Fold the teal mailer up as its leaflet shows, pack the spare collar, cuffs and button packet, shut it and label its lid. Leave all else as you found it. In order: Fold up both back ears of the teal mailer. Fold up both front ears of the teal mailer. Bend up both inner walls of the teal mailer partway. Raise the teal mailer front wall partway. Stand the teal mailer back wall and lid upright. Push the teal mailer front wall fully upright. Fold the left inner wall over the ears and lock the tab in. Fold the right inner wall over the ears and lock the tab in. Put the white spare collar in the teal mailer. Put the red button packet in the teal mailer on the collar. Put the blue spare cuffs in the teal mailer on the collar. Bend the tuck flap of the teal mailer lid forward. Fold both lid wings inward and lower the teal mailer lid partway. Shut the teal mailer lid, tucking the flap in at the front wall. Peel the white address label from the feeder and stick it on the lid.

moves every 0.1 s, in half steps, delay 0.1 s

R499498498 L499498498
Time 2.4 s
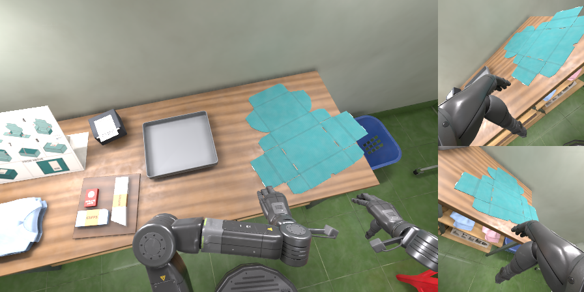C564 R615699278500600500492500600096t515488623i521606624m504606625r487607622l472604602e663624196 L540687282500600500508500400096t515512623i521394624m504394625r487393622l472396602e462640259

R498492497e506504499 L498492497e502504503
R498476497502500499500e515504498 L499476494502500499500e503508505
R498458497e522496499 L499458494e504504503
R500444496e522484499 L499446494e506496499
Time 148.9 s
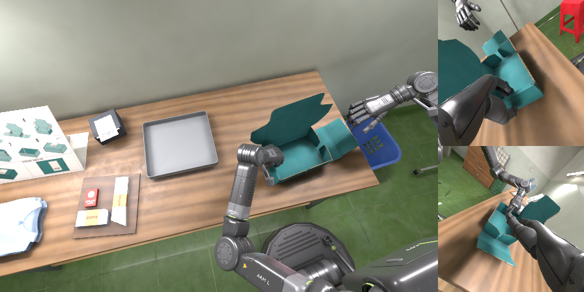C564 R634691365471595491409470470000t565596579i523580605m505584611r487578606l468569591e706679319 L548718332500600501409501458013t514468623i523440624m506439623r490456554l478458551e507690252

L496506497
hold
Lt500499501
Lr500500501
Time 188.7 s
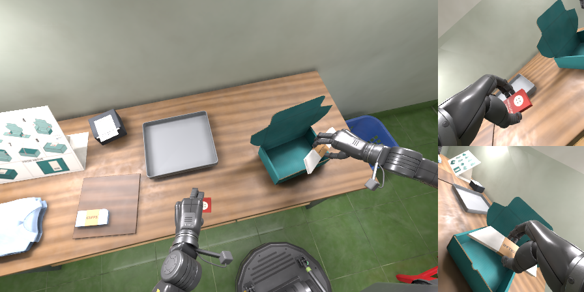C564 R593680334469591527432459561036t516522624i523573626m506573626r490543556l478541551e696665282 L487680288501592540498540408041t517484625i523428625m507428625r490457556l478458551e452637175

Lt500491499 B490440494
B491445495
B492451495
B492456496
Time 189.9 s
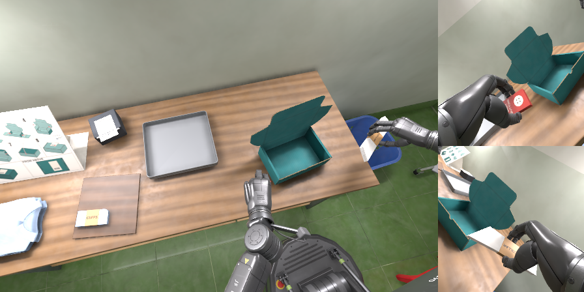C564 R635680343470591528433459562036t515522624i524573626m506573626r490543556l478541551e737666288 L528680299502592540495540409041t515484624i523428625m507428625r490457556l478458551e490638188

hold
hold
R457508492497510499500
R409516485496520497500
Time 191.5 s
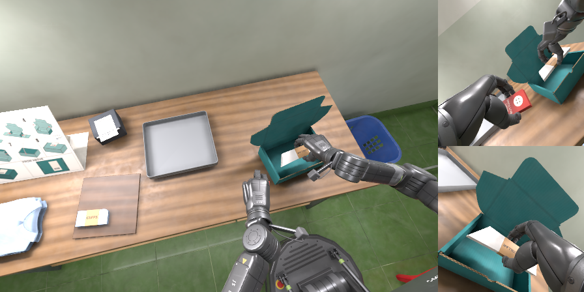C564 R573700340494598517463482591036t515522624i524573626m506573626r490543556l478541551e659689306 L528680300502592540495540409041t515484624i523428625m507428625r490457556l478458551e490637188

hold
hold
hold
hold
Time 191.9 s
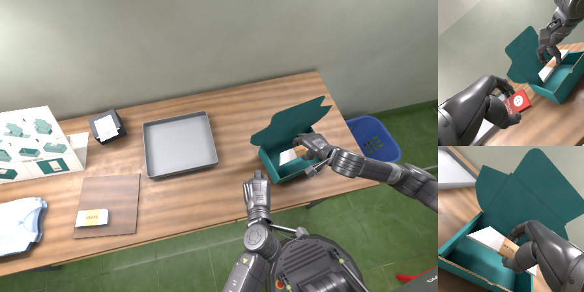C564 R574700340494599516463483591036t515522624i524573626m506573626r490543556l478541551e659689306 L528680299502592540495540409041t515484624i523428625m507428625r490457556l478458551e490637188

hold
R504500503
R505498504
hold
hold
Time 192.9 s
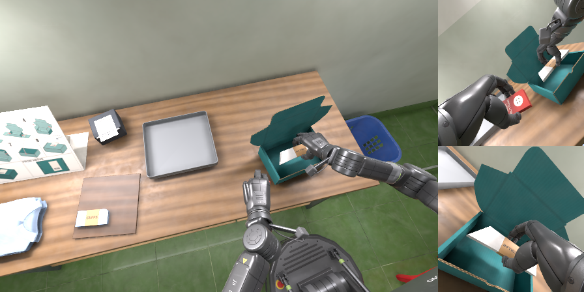C564 R574702341494599515462484591036t515522624i524573626m506573626r490543556l478541551e659690305 L528680300502592540495540409041t515484624i523428625m507428625r490457556l478458551e490637188

R498576508483500494500
R497568506484500495500
R497554504488500495500
R501540502494500497500
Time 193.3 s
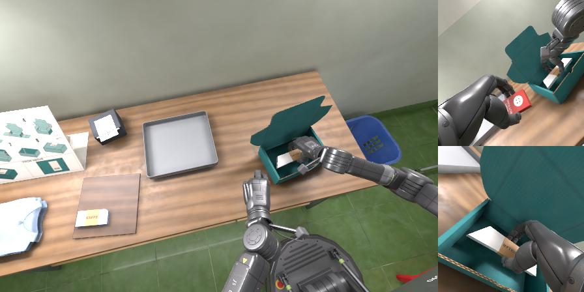C564 R573716342498600503462496592036t515522624i524573626m506573626r490543556l478541551e658693303 L528680300502592540495540409041t515484624i523428625m507428625r490457556l478458551e490637188

R503534501496500497500e503504498
R503528498497500499500t501506499i500497499m500497499
R502514499t500501500i500499500m500499500
R502502499t500499500i500501500m500501500
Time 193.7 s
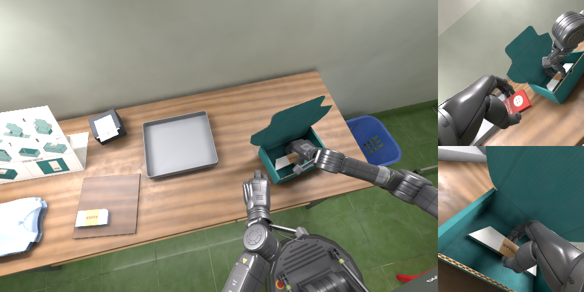C564 R573723342500600501462500592036t515522624i524573625m506573626r490543556l478541551e658694302 L528680300502592540495540409041t515484624i523428625m507428625r490457556l478458551e490638188

Rt500499500i500502500m500502500
Rt500498500i500502500m500503500
Rt500498500i500503500m500503500
Rt500492500i500507500m500507500r500499502l500499502
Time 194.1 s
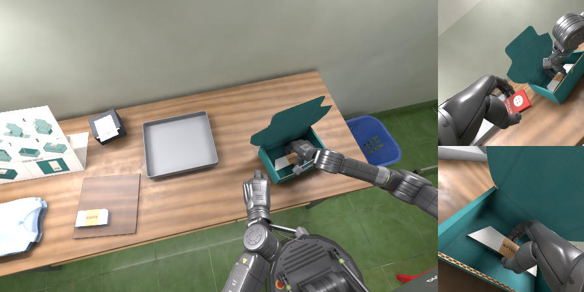C564 R573723342500600501462499592043t515518624i524576626m506576626r490543556l478541551e658694302 L528680300502592540495540409041t515484624i523428625m507428625r490457556l478458551e490638188

Rt500487500i500511500m500511500r500498506l500499503
Rt500489500r500498504
Rr500497504l501499505
Rr500498504
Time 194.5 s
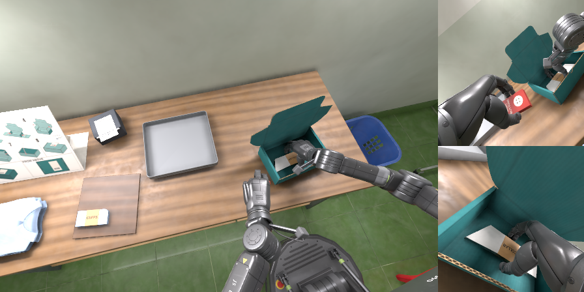C564 R573723342500600501462499592065t515507624i524587626m506587626r490541561l478540555e658694302 L528680300502592540495540409041t515484624i523428625m507428625r490457556l478458551e490638188

Rl501499504
Rl500500502
Rr500500502l500500502
Rl500500501
Rr500501501
Rr500501501
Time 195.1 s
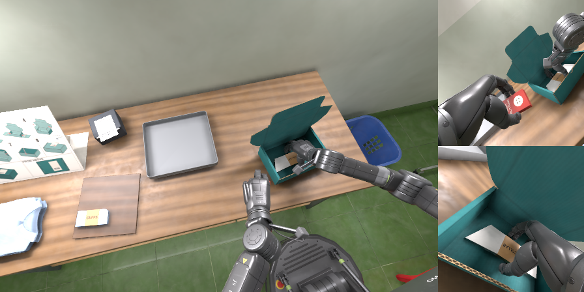C564 R573723342500600501462499592066t515506624i524587626m506587626r490540565l479539559e658694302 L528680300502592540495540409041t515484624i523428625m507428625r490457556l478458551e490638188

hold
hold
hold
R501496497
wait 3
R503476498503500501500
R503452498506500503500
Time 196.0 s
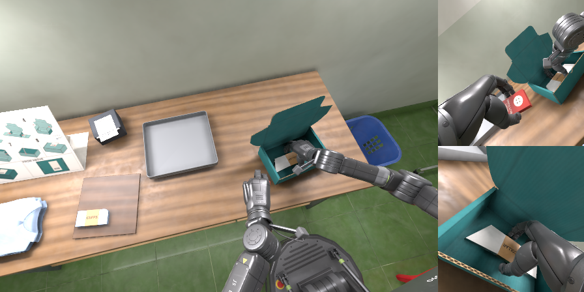C564 R573723342500600501462499592066t515506624i524587626m506587626r490540566l479539559e658694302 L528680300502592540495540409041t515484624i523428625m507428625r490457556l478458551e490638188

R504426495513500507500
R506416490517500506500
R507404484521500509500
R512400477526500510500
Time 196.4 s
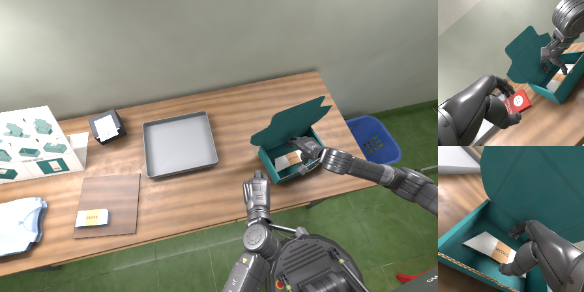C564 R573709341496599510462489592066t515506624i524587626m506587626r490540566l479539559e659691305 L528680300502592540495540409041t515484624i523428625m507428625r490457556l478458551e490638188

R519406457532498512500e518490511
R525418442533500514500e520496507
R520450454522500511500
R512478480509500504500
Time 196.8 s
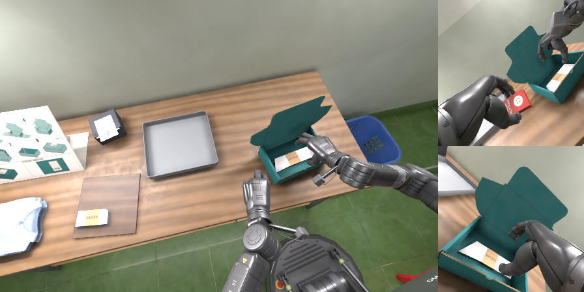C564 R576691334487594530464467587066t515506624i524587626m506587626r490540566l479539559e662690306 L528680299502592540495540409041t515484624i523428625m507428625r490457556l478458551e490638188

Lt502491499m499504499
hold
R500500500
hold
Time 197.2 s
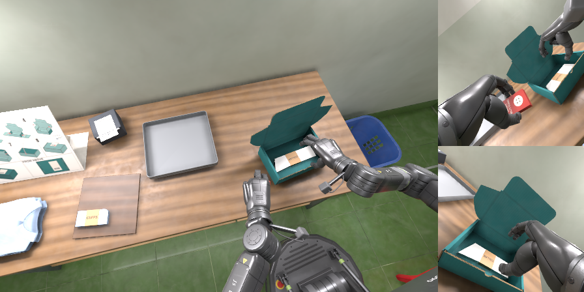C564 R577690333487594532464465587066t515506624i524587626m506587626r490540566l479539559e662690306 L528680300502592540495540409041t516484624i523428625m506428625r490457556l478458551e490638188

R509498500 L504498500
R540492505501492502500 L519500510500496500500
R578486511503484501500 L536502519498494501500
R601482516504480503500 L549502525498492501500
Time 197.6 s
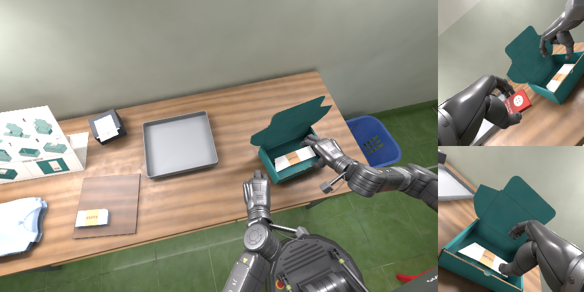C564 R581689333485594532461465585066t515506624i524587626m506587626r490540566l479539559e671690307 L529680301502592540497540409041t516484624i523428625m506428625r490457556l478458551e489637193

R606482516502480503500e625488498 L549504525498492501500t500491499
R603482515501480502500e631480493 L546504525499490498500
R597480514503480501500t500497500i500503500m500503500e629472485 L547506526497490499500
R579484510503484501500t500492500i500509500m500509500 L567508541497486499500
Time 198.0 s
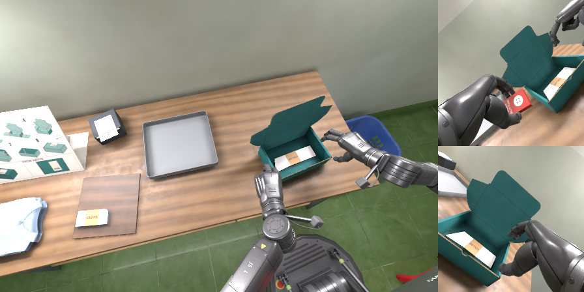C564 R601686337480593531450463578066t515506624i524587626m506587626r490540566l479539559e696687306 L538682306500592539503539408041t516484624i523428625m506428625r490457556l478458551e489636206

R562488509501488502500 L591512555496482500500e531492648
R552492507501490502500m500506499 L606514562496480500500e550494667
R551492508501490502500 L607514564496480500500e568496661
R552492507501490502500 L609516563496480500500t499491499e585502654
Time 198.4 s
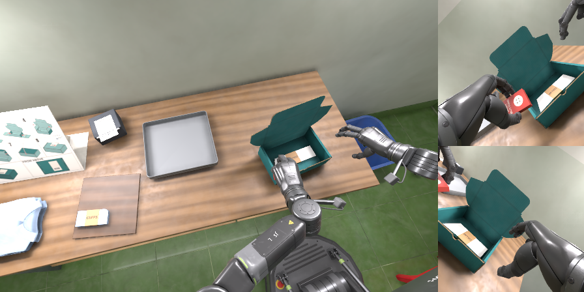C564 R613684339476592531444461573082t515498624i524596626m506596625r490540566l479539559e712682301 L555684317495593536514536408041t516484624i523428625m506428625r490457556l478458551e498635236

R552490507501490502500 L608514561496480500500e601506643
R551488505501490502500 L608512561496478500500e608510627
R549488505503488501500 L606514562496480500500e615514610
R549490505502490499500 L596522565495482498500e616518591
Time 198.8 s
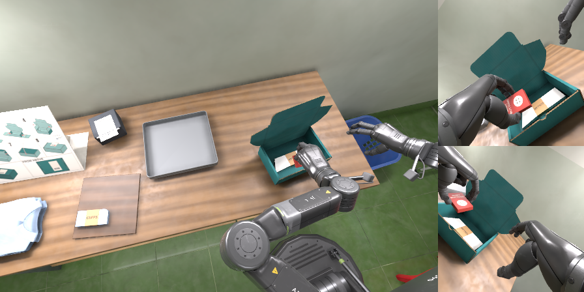C564 R623682341473592529439460569083t515498624i524596626m506596625r490540566l479539559e725675295 L576688330491595531527533409041t515484624i523428625m506428625r490457556l478458551e518637262

R550492506500490500500 L581532567489484497500e604522570
R548488507501490502500 L542548566483488494500e576530545
R544490505501490502500 L507558561479494491500e542534522
R526490501 L488544539484498493500
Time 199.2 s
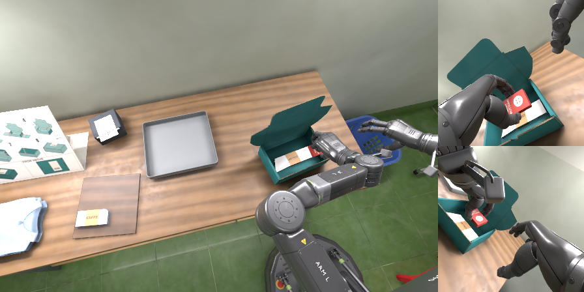C564 R634681343471591528435459564083t515498624i524596626m506596625r490540566l479539559e737665288 L590696343490597521537523410041t515484624i523428625m506428625r490457556l478458551e534642273

R509494500
L496500500
hold
hold
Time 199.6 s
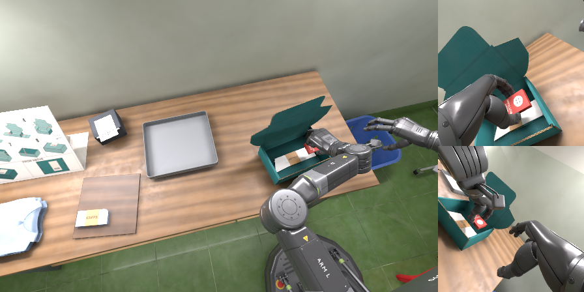C564 R636680343470591528434459563083t515498624i524596626m506596625r490540566l479539559e738663287 L588700347493598516538518409041t515484624i523428625m506428625r490457556l478458551e535644273

hold
R498498497
R495498496
hold
hold
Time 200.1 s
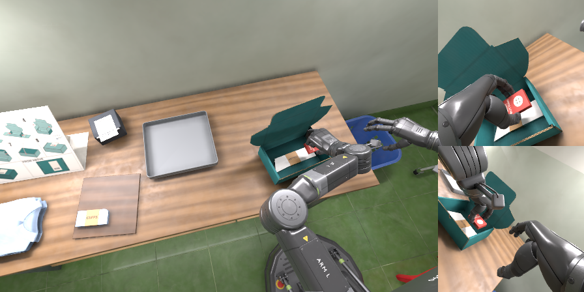C564 R636680343470591528434459563083t515498624i524596626m506596625r490540566l479539559e738663287 L588700347493598516538518409041t515484624i523428625m506428625r490457556l478458551e535644273

hold
L497524502491500496500
L495550507484500493500
L493564508480500493500
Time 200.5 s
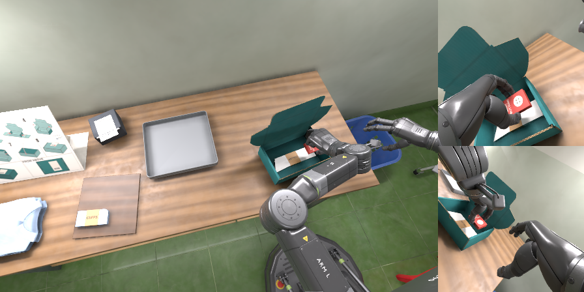C564 R636680343470591528434459563083t515498624i524596626m506596625r490540566l479539559e738663287 L588703347494599513538514409041t515484624i523428625m506428625r490457556l478458551e535646273

L493558508483500494500
L496546505488500495500e511520503
L498538501494500497500e508516502
L499530498496500497500e507514501
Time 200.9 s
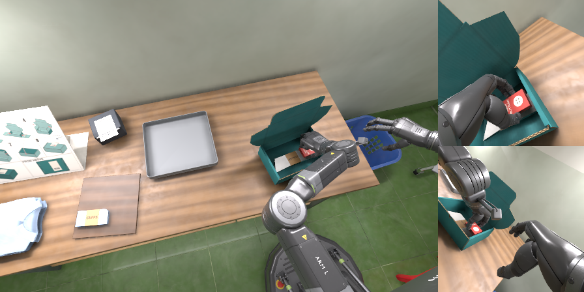C564 R635680343470591528434459563083t515498624i524596626m506596625r490540566l479539559e738663288 L587715348499600502538502408041t515484624i523428625m506428625r490457556l478458551e538651274

L499528498496500497500t501493499i500503499m500503499e507516501
L499516498t500498500i500501500m500501500
Lt500501500i500499500m500499500
Lt500501500i500499500m500499500
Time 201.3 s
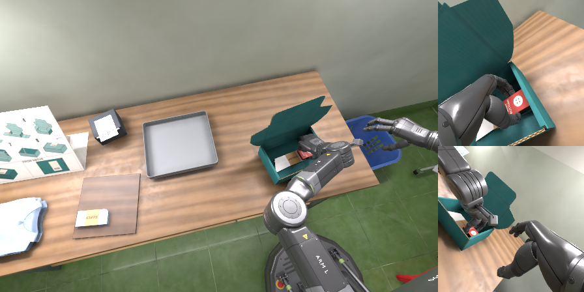C564 R636680343470591528434459563083t515498624i524596626m506596625r490540566l479539559e738663288 L588720348500600500538500408042t515485624i523428625m506428625r490457556l478458551e538653274

Lt500502500i500498500m500498500
L498498497t500502500i500497500m500497500
Lt500505500i500493500m500493500r500501501l500501501
Lt500503500r500500503l500500503
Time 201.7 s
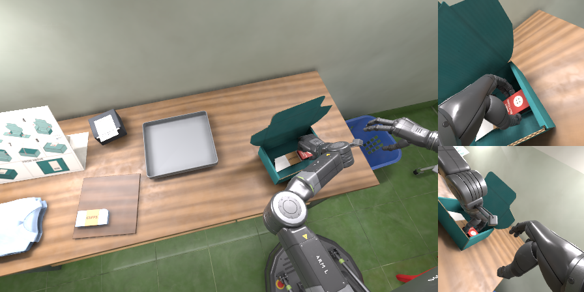C564 R636680343470591528434459563083t515498624i524596626m506596625r490540566l479539559e738663288 L587719348500600500538500408047t515487624i523425625m506425625r490457556l478458551e538653274

L499498498t501500500i500495500r500502506l500501504
Lt500498500r500501504l501502506
Lr500503504
Lt500499500r500502503l500501502
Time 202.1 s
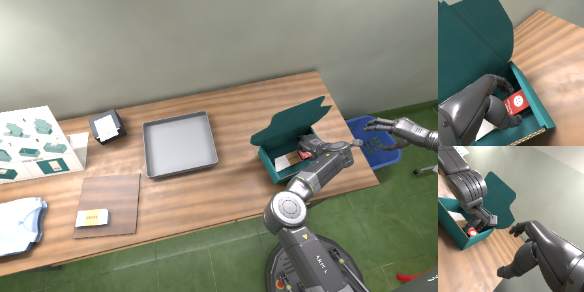C564 R636680343470591528434459563083t515498624i524596626m506596625r490540566l479539559e738663288 L587720348500600500538500408053t515488624i524419625m506420625r490459561l478460556e538654274

Lr500501503l500500502
hold
Lr500500502
Lr500499502
L499486498503500501500
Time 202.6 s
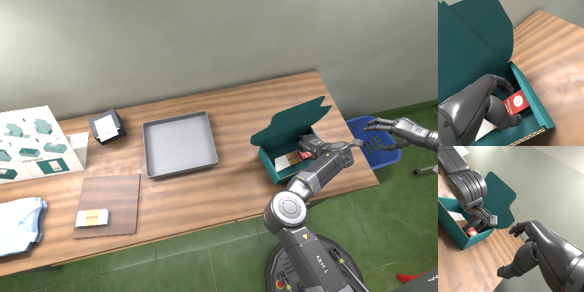C564 R636680343470591528434459563083t515498624i524596626m506596625r490540566l479539559e738663288 L587720348500600500538500408053t515487624i524419625m506420625r490460566l478460559e538654274

L499464498505500502500l501501501
L500440496511500503500
L503422489517500506500
L507410480524500510500e485452497
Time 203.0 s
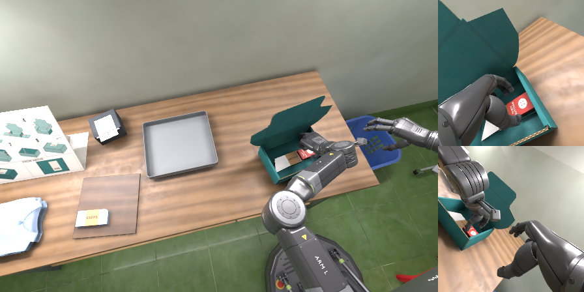C564 R635680343470591528434459563083t515498624i524596626m506596625r490540566l479539559e738663288 L588710348497600507538507408053t515487624i523419625m506420625r490459566l479461560e536649273

L510404469530500513500e490448499
L503410452533502514500t500505500i500495500m500494500e479452491
L490426434530506513500t500511500i500489500m500489500e461462480
L462446425523510508500t500514500i500486500m500486500e435470463
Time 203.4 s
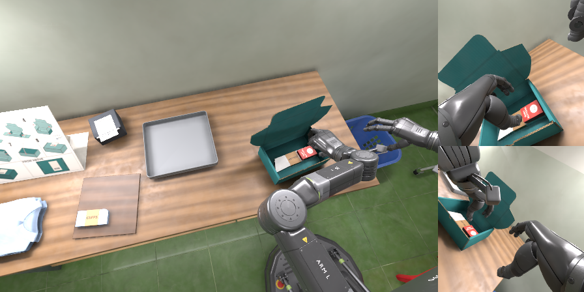C564 R636680343470591528434459563083t515498624i524596626m506596625r490540566l479539559e738663288 L588692340489595528535530411062t515492624i524414626m506414625r490459566l479461560e531640271

L430466429514516504500e411476440
L405478434505518502500e394480418
L398484438503520501500e391486401
L398484438502520499500e397488386
